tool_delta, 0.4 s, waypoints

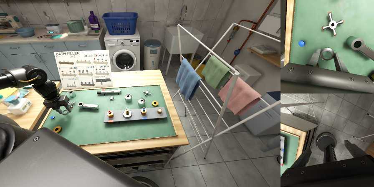R 394 326 57, 0 100 0, 64 0 -77, 110. L -485 586 407, 0 100 0, 98 0 22, 45. Base. Camera 652, 0 72 69, 100 0 0

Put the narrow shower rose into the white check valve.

R501500500 L495641458500500500490 B500500500
